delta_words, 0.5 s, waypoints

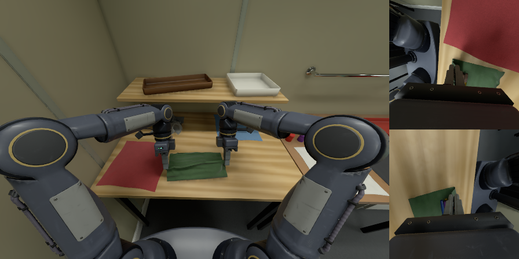R 138 480 321, 3 90 -44, 6 -44 -89, 2. L -121 480 303, 3 90 -43, -6 43 90, 2. Base. Head 0 42. Camera 550, 0 67 74, 100 0 0

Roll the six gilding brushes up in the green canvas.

R down 12 away 14 tipnear 4 open 3 L left 1 down 12 away 15 tipnear 5 open 2 B500500500 E500500
